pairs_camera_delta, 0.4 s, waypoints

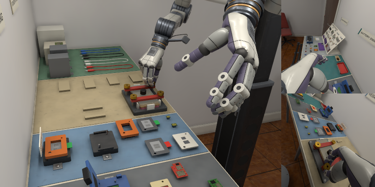R 48 -45 1014, -2 89 46, -57 37 -74, 16, tips 12 31 124, 23 61 125, 7 63 125, -10 43 56, -22 42 51. L 92 -19 421, -71 68 19, -32 -55 77, 96, tips 15 12 123, 21 -106 124, 4 -106 125, -13 -107 122, -28 -104 102. Base. Camera 480, 3 -89 -46

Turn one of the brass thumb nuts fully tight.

R: position x=-1 y=+0 z=-1 rotation rx=-0.1 ry=+9.8 rz=+5.5 grip=-15 thumb thumb_x=+12 thumb_y=+32 thumb_z=-14 index index_x=-2 index_y=-14 index_z=-6 middle middle_x=-2 middle_y=-15 middle_z=-7 ring ring_x=+0 ring_y=-1 ring_z=+0 little little_x=+1 little_y=-1 little_z=+0 | L: position x=+0 y=+1 z=-1 | base forward=+0 left=+0 turn_left=+0.0
